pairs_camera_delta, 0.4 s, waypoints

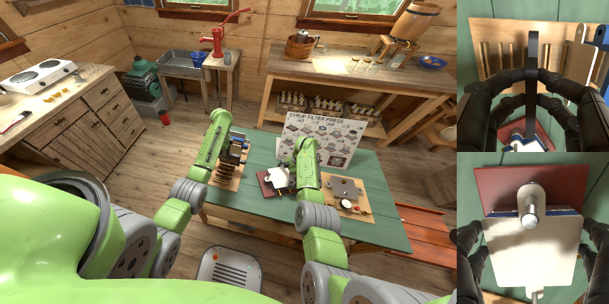R 320 128 853, -2 60 80, 18 79 -58, 120, tips 19 -68 148, 18 68 148, -18 68 148, -18 -68 148. L -23 2 830, 2 52 86, 28 -82 49, 7, tips 19 10 145, 18 -13 145, -18 -13 145, -18 10 145. Base. Camera 839, 0 -59 -80

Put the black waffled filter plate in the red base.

R: position x=-4 y=-14 z=-18 rotation rx=+0.1 ry=+0.7 rz=+0.1 grip=+6 thumb thumb_x=+0 thumb_y=-6 thumb_z=-1 index index_x=+0 index_y=+6 index_z=-1 middle middle_x=+0 middle_y=+5 middle_z=-1 ring ring_x=+0 ring_y=-4 ring_z=-1 | L: position x=+69 y=+13 z=-28 rotation rx=+25.0 ry=+3.5 rz=-5.1 grip=-7 thumb thumb_x=+0 thumb_y=-30 thumb_z=-21 index index_x=+0 index_y=+46 index_z=-35 middle middle_x=+0 middle_y=+46 middle_z=-36 ring ring_x=+0 ring_y=-44 ring_z=-35 | base forward=+0 left=+0 turn_left=+0.0
